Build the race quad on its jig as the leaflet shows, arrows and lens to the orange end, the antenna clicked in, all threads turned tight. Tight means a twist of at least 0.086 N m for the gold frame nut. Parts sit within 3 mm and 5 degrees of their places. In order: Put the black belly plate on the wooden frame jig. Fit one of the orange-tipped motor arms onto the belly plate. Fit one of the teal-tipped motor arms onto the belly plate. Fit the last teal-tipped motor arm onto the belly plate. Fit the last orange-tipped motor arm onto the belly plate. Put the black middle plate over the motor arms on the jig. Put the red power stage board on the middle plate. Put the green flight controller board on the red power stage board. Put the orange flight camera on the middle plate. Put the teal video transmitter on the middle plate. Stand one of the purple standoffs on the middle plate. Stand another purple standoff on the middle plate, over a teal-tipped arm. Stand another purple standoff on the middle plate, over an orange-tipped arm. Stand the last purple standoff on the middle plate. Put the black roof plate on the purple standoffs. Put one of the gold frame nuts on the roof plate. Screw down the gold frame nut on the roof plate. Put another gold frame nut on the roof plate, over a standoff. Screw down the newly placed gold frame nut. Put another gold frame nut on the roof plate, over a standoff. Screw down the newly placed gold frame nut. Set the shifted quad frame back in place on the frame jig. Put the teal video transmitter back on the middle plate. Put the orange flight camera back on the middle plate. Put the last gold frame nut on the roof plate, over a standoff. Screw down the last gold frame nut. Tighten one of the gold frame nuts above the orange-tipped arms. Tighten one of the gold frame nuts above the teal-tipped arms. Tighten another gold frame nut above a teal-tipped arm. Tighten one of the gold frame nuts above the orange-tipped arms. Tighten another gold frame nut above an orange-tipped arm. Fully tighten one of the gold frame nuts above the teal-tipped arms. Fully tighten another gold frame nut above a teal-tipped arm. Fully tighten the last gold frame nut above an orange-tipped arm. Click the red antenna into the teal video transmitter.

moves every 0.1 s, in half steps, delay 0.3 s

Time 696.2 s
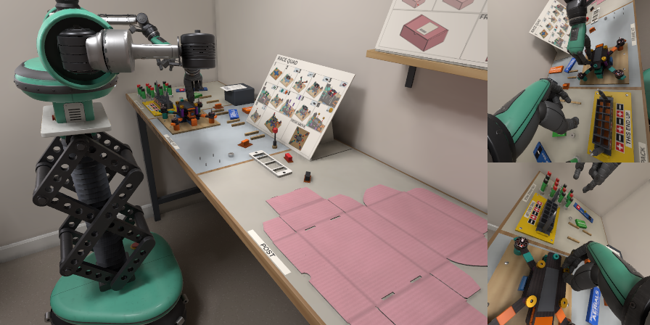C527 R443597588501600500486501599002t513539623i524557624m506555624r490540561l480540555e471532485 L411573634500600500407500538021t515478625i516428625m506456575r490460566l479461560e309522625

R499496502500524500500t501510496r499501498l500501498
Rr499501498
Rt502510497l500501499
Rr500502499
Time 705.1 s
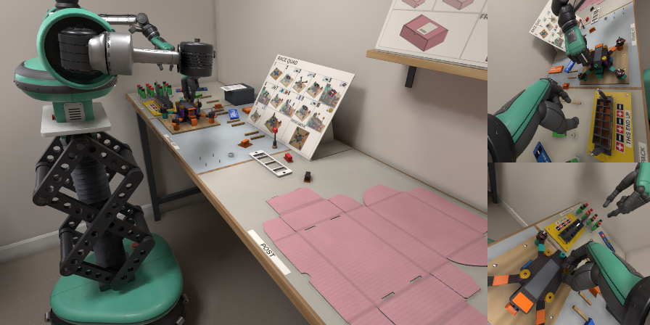C527 R443597589500600500434500575006t515536624i524557625m506557625r490540564l479539557e468538490 L411573634500600500407500538021t515478625i516428625m506456575r490460566l479461560e309522625

R499498502501556503500t504510497i499496499m500495498r500500497l500500498
R499498502500542500500r500501497l500501498
R498498499500524500500t506512497i499494498l500501498
Rt507514496i498492497r500501498l500501498
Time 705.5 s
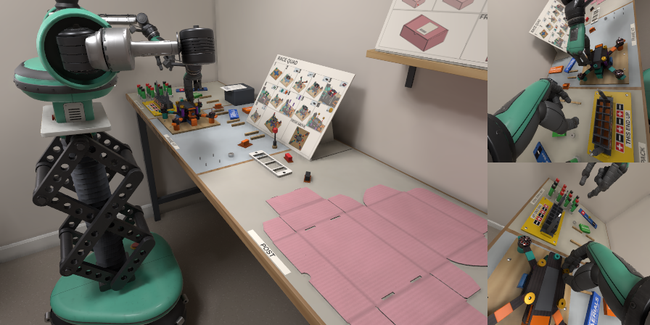C527 R443597589501600500476500597006t512537623i524557625m506558625r490540560l479540554e470528486 L411573634500600500407500538021t515478625i516428625m506456575r490460566l479461560e309522625

Rt507512496m500498499r500501499
Rr500501499
Rt506509497i499494498
R499496502t502503499i500498499m500499499
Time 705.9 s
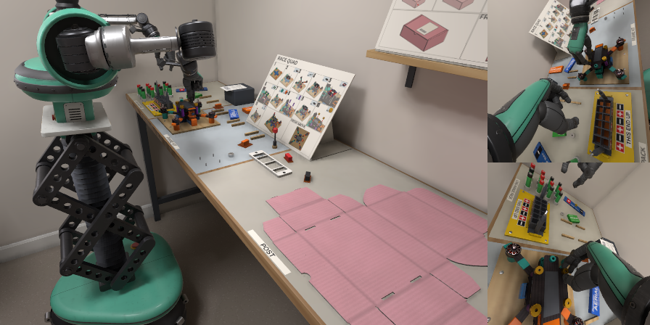C527 R443597589501600501495499600005t512537624i524558625m506556624r490541557l479541552e470526486 L411573634500600500407500538021t515478625i516428625m506456575r490460566l479461560e309522625

Rt500499500i500501500m500501500r500499500
Ri500502500
Rt500499500i500502500m500502500
R498498499t501499500i500503500m500503500
Rt501495500i500506500m500506500r500500502l500499501
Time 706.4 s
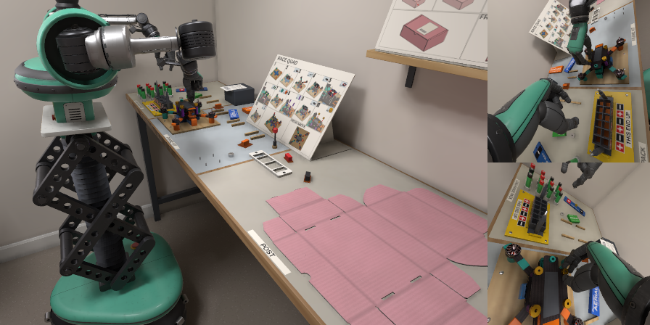C527 R443597589500600500495500600008t511534624i524559625m506557624r490541557l478541551e470526487 L411573634500600500407500538021t515478625i516428625m506456575r490460566l479461560e309522625

Rt503494500m500506501r500500504l500499503
Rt503496500r500499504l500499503
Ri499501500m500503501r500500505l501499505
R503500499r500500504
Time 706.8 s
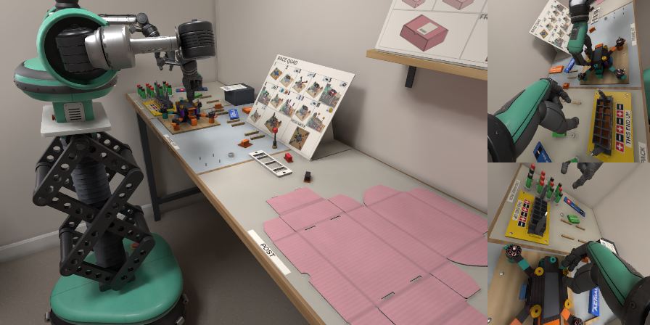C527 R443596589500600500495500600017t512531624i524564625m506561624r491540558l478541552e470525487 L411573634500600500407500538021t515478625i516428625m506456575r490460566l479461560e309522625

R503500499500496500500r499501503l500500503
R503500499500478500500r500500502l500500502
R502498501500458500500r500500502l500500502
R502498501500442500500
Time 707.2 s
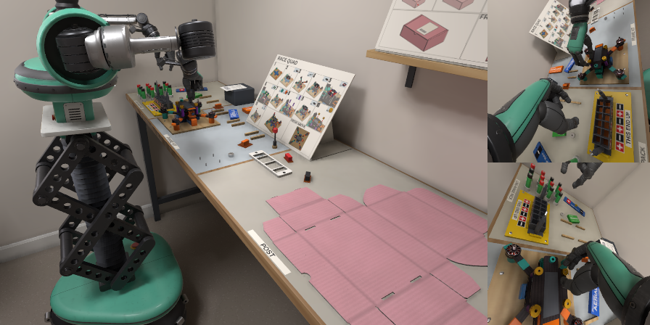C527 R443596589500600500495500600022t514528624i524566625m506565625r491540564l479540557e470525487 L411573634500600500407500538021t515478625i516428625m506456575r490460566l479461560e309522625

R500500500500432500500e495554509
R497500501500428500500e489576517
R498500499500434500500l500499500
R500502500500446500500
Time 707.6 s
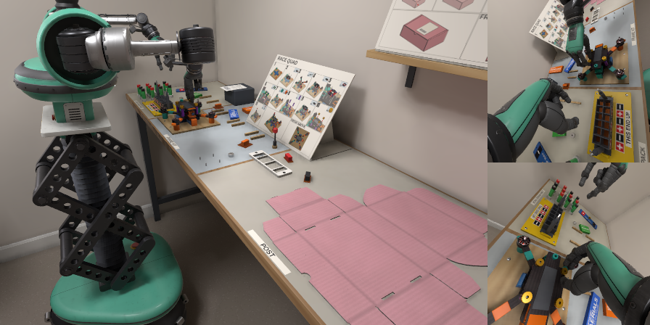C527 R444596589500600500463500593022t514528624i523566625m506565625r490540566l479540559e470529486 L411573634500600500407500538021t515478625i516428625m506456575r490460566l479461560e309522625

R499500502500470500500
R498500499500490500500
hold
hold
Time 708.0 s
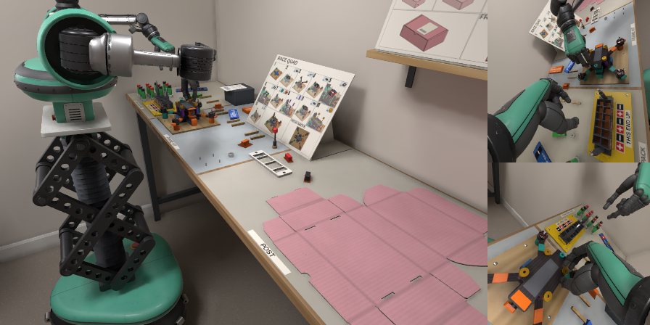C527 R443596589500600500427500568022t514528624i523566625m506565625r490540566l479539559e468540491 L411573634500600500407500538021t515478625i516428625m506456575r490460566l479461560e309522625

hold
hold
R502500501
hold
hold
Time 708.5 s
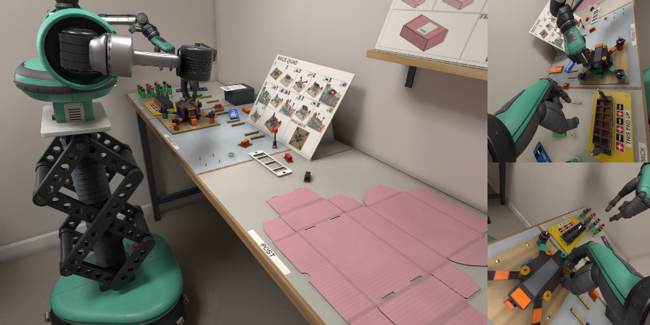C527 R443596589500600500426500567022t514528624i523566625m506565625r490540566l479539559e467541492 L411573634500600500407500538021t515478625i516428625m506456575r490460566l479461560e309522625

Rt501499500
R500500500t501505500i500495500m500496500
R498502499t500509500
Rt500504500i500495500m500496500
Rt500503500i500495500m500496500
Rt500498500i500496500m500496500
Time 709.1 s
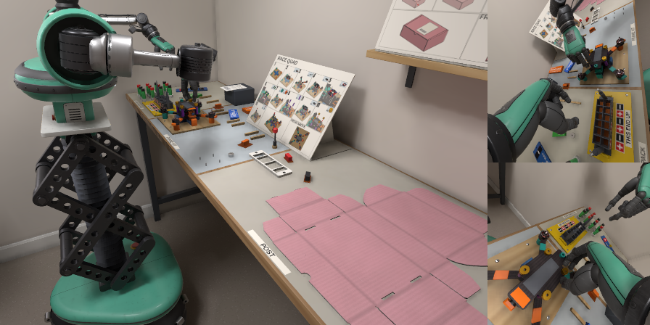C527 R444596589500600500426500567021t515529624i523565625m506565625r490540566l479539559e467541492 L411573634500600500407500538021t515478625i516428625m506456575r490460566l479461560e309522625

R500500500500502500500t500502500i500499500m500500499
R500500500500516500500t501507498i499497498m500499499r500500498l500501498
R503500499500534500500t501508498r500500497l501500497
R503500499500554500500t501508498i499496499m500497500l501501497
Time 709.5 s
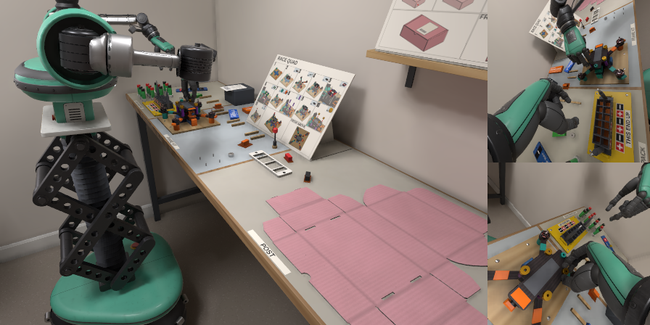C527 R443597589500600500426500567011t515533624i524559626m506559625r490540566l479539559e467541492 L411573634500600500407500538021t515478625i516428625m506456575r490460566l479461560e309522625

R501498498500570500500r500500497l501501497
R500498500500578500500t502507498i499494499m500496499r500500497
R500500500500576500500t503509497i499492497m499495497r500500497l500500498
R498500499502562501500t503511497m499495497r500500497l500500498
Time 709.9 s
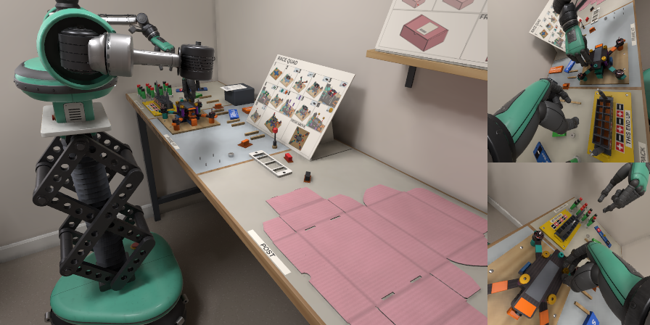C527 R443597589500600500444500583008t514536624i524559625m506558624r490540563l479539557e469539488 L411573634500600500407500538021t515478625i516428625m506456575r490460566l479461560e309522625

R498498499502546501500t504513496i498491497l500500498
R500498500500526500500t505511497i498493498m500499500r500501497l500501498
Rt506509497
Rt507510497i498492497l500501499
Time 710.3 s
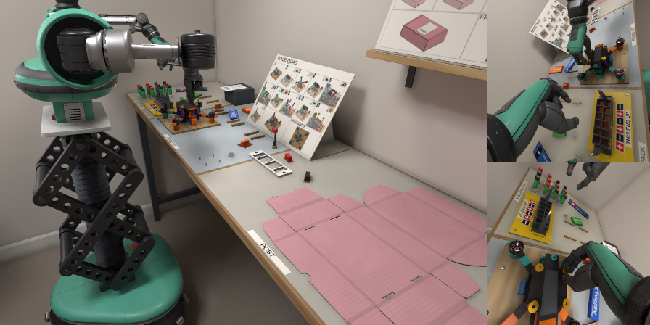C527 R443597589500600500492500600006t512536623i524558625m506556623r491540560l479540554e471532485 L411573634500600500407500538021t515478625i516428625m506456575r490460566l479461560e309522625

Rt507512496i498491497m500497499r499501499l500501499
Rt506510497i498493497m500498499
R500498500t502503499i499498499m500499500r500501500
R498496499t500499500i500501500m500501500r501499501l500499501
Rt500499500i500501500m500502500
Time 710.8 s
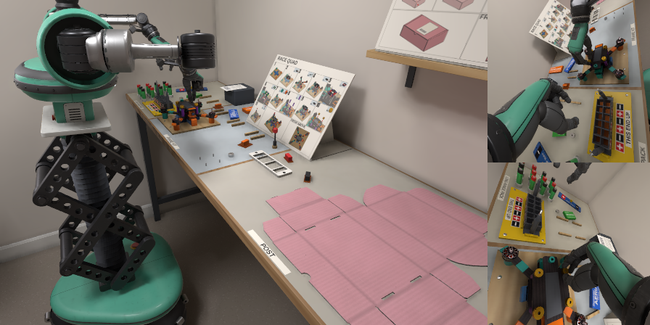C527 R444597589500600500504500600005t512537623i524559625m506555624r490542556l478542551e471532485 L411573634500600500407500538021t515478625i516428625m506456575r490460566l479461560e309522625

Rt500498500i500502500m500503500
Rt500498500i500502500m500503500
Rt501495500i500505500m500505500r500500501l501500501
Rt502495501m500505501r499500504l500500502
Rt503496501m500504501r499499504l501499505
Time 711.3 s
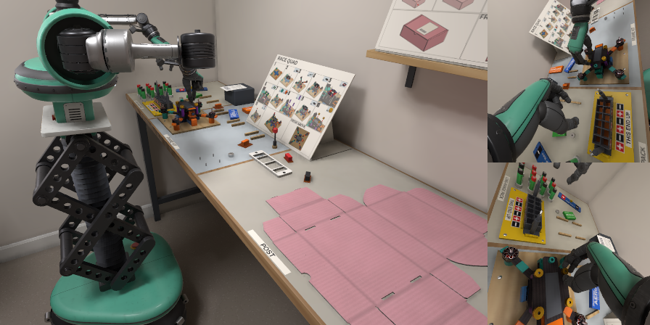C527 R443596589500600500504500600010t511534624i524561626m506558624r491541557l478541552e471532485 L411573634500600500407500538021t515478625i516428625m506456575r490460566l479461560e309522625

R500498500m500503501r499500506
R500490500r500500504l500500503
R498480499500498500500r500501503l500500502
R495474497500488500500t501500500r500500502l500500502
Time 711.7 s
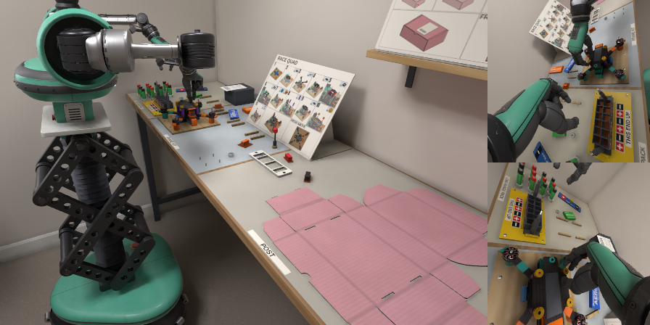C527 R443596589500600500504500600020t513529624i524566626m506563625r490540561l478540555e471532485 L411573634500600500407500538021t515478625i516428625m506456575r490460566l479461560e309522625

R488474493500474500500
R478484486500454500500l500499501
R469494481500438500500
R466500480500430500500i500499500
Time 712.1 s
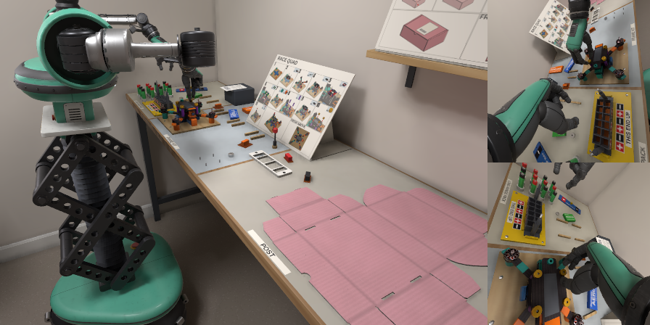C527 R443593589500600500500500600022t514528625i524566626m506565625r490540565l479540558e471530485 L411573634500600500407500538021t515478625i516428625m506456575r490460566l479461560e309522625

R465500481498428499500
R468500483500436500500
R475500487500448500500
R484506492500466500500
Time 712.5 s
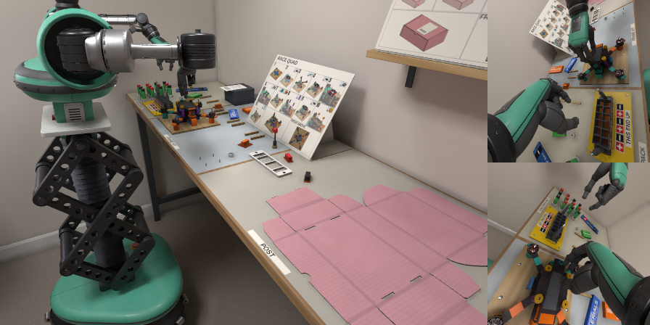C527 R437591585501600500460500592022t515528625i524566626m506565625r490540566l478539559e471532483 L411573634500600500407500538021t515478625i516428625m506456575r490460566l479461560e309522625

R491510495499480502500
R497508496
R498504499500498500500
R500500500
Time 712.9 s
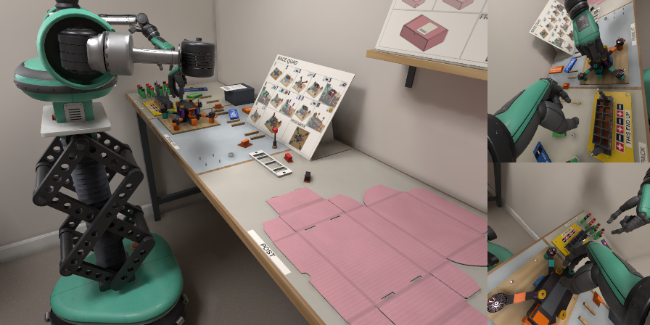C527 R432591582501600501429500570021t515528625i524565626m506565625r490540566l478539559e470537486 L411573634500600500407500538021t515478625i516428625m506456575r490460566l479461560e309522625

hold
R500500500
R500506500
R498514499
R499518497e500500500
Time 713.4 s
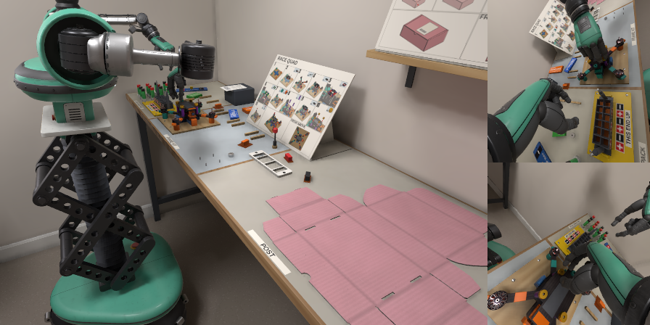C527 R431592582500600500426500567021t515528625i524565626m506565625r490540566l478539559e470538486 L411573634500600500407500538021t515478625i516428625m506456575r490460566l479461560e309522625

R499516497
hold
hold
R500500500
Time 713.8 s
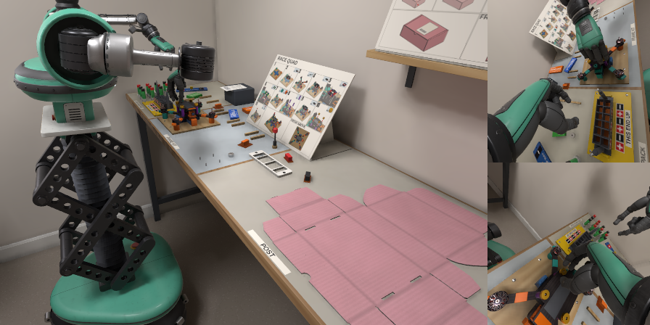C527 R431595582500600500426500567021t515528625i524565626m506565625r490540566l478539559e469539486 L411573634500600500407500538021t515478625i516428625m506456575r490460566l479461560e309522625

hold
Rt500503500i500497500m501498500
R500500500t500506500i500494500m501496500
Rm500496500
R500502500t500505500i500494500m500496501
Rt500504500i499499500m500496501
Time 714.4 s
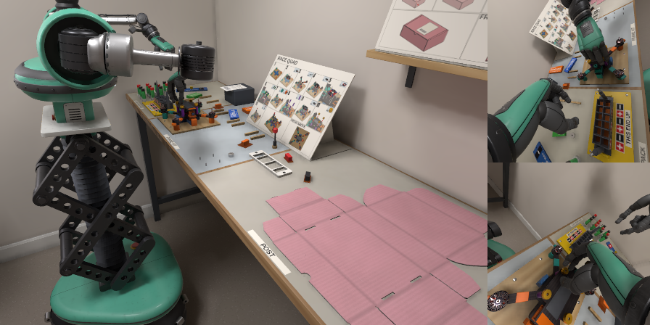C527 R431596582500600500426500567020t515529625i524564626m506565625r490540566l478539559e469539486 L411573634500600500407500538021t515478625i516428625m506456575r490460566l479461560e309522625

R500500500t500503499i499497499m500499500
R500500500500502500500t501507497i499495498m500498498r500500498l501500499
R500500500500516500500t501511496i499492497m499497497r500500497l501500497
R501498498500532500500t501512496m499496498r500500497
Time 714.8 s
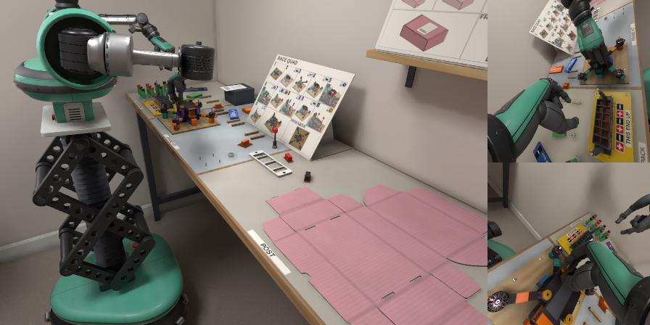C527 R431597582500600500426500567010t515535625i524560626m507559626r490540566l478539559e469539486 L410573634500600500407500538021t515478625i516428625m506456575r490460566l479461560e309522625

R501498498499552497500t501512496i498492497m500497499r500500497l501500497
R501500498499568497500t501512496i498491497r500500497
R501498498500574500500t502511496r500500497l500501498
R503498499502572501500t503510497r500500497l500500498
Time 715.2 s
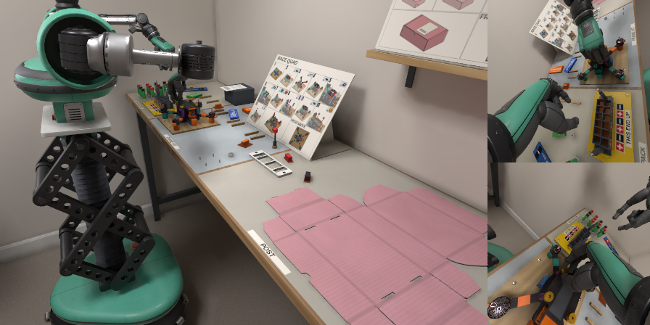C527 R431597582500600500434500576007t515537624i525559626m506558624r490540563l479539557e470538485 L411573634500600500407500538021t515478625i516428625m506456575r490460566l479461560e309522625

R503500499502560501500l500500498
R503500499502546501500t504510497r500501497l500501498
R504498500500526500500t504512496m500495498
Rt505514495i497490497l500501499
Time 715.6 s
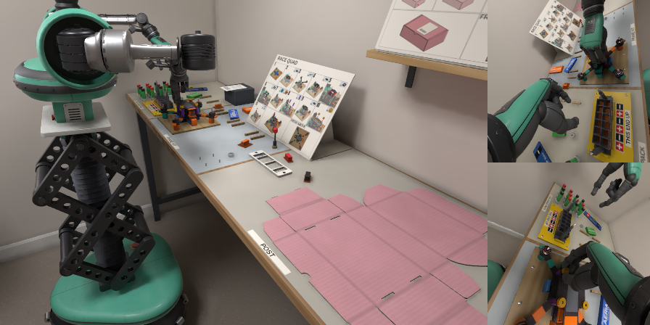C527 R430597581501600500479501598006t513538623i525559625m506558625r490540560l479540554e471532482 L410573634500600500407500538021t515478625i516428625m506456575r490460566l479461560e309522625

Rt505516494m499494497r500501499l500501499
Ri497489496
Rt503512496i498492497m500496498
Rt501504499i499497499m501499500
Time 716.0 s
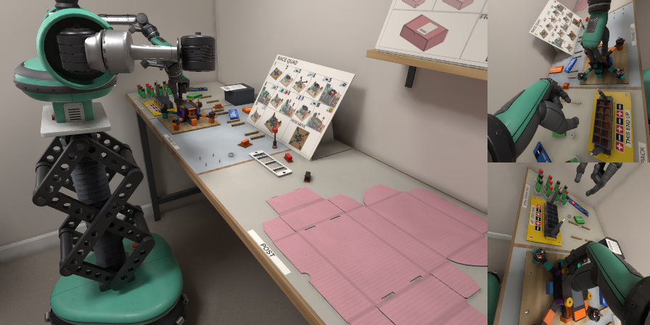C527 R430597581500600500500500600006t514537624i525558626m507558624r490541557l479541552e471533483 L410573634500600500407500538021t515478625i516428625m506456575r490460566l479461560e309522625

R504496502t500499500i500501500m501501500r500499500l500499501
Rt500499500i500501500m500502500
Rt500498500i500502500m500502500
Rt500498500i499502500m500503501
Rt500495500i499506500m500505501r500500502l501500501
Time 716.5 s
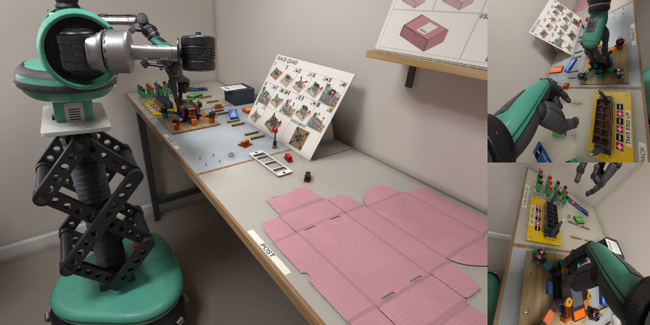C527 R431596581501600500500500600009t514535624i525560626m507558624r490541557l478541552e471533483 L410573634500600500407500538021t515478625i516428625m506456575r490460566l479461560e309522625

Rt501495500i499504499r500500504
Rm500503500r500499504l501499505
Rt501498500r500500505
hold
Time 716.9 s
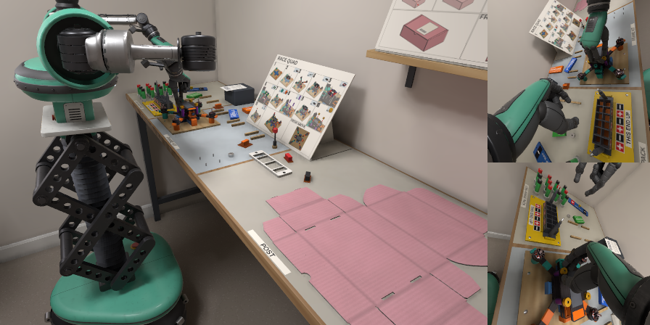C527 R431596581501600500501500600017t514532624i524565626m507563625r491540558l479540553e471533483 L411573634500600500407500538021t515478625i516428625m506456575r490460566l479461560e309522625

R498500499r499501503l500500502
Rr500500502l500500502
Ri500499500r500500502
hold
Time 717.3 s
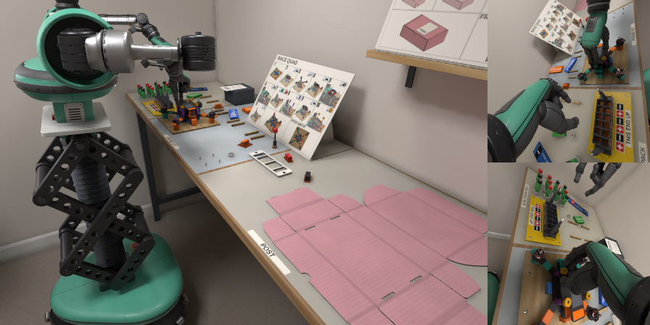C527 R431596581500600500500500600021t515529624i524566625m507565625r491540564l479539557e471533483 L411573634500600500407500538021t515478625i516428625m506456575r490460566l479461560e309522625

hold
R496500500
R495500502500496500500
R495500502500476500500
R499498502500454500500e501478498
R502498501500438500500
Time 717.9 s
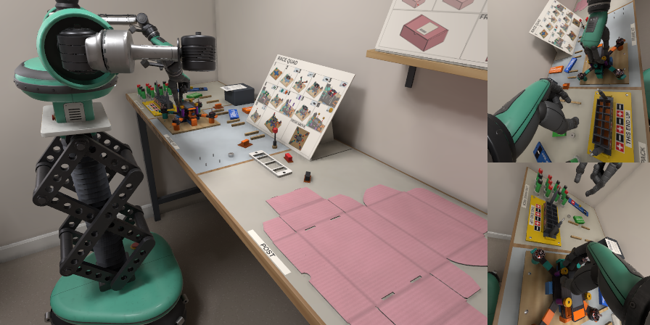C527 R430596581500600500500500600021t515529624i524565625m507565625r490540566l479539559e471533483 L411573634500600500407500538021t515478625i516428625m506456575r490460566l479461560e309522625

R502498501500428500500
R500498500500424500500
R499498502500430500500e493526521
R497500501502444501500
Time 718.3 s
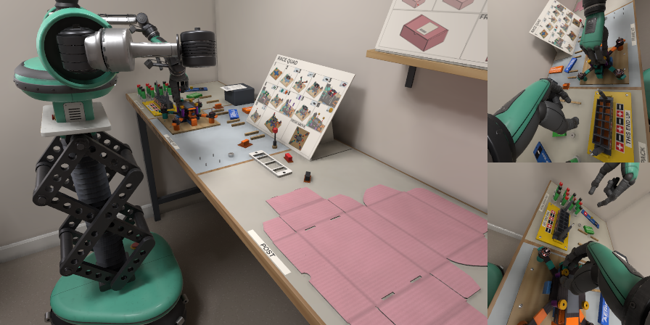C527 R430596582501600500471501596021t515529624i524565625m507565625r490540566l479539559e471530483 L411573634500600500407500538021t515478625i516428625m506456575r490460566l479461560e309522625

R497500501502468501500
hold
R499498497500498500500
hold
